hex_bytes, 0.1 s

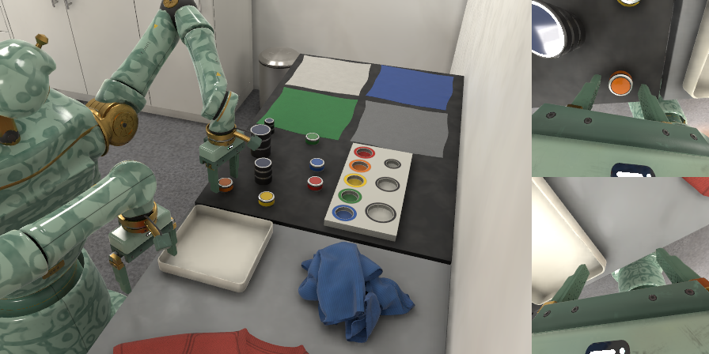R -230 727 657, 0 100 0, -60 0 -80, 110. L -105 745 958, 0 100 0, -60 0 -80, 62. Base. Camera 1553, 0 61 79, 100 0 0

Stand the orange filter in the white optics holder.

8008008008008008000008008008008008008006FB800800800
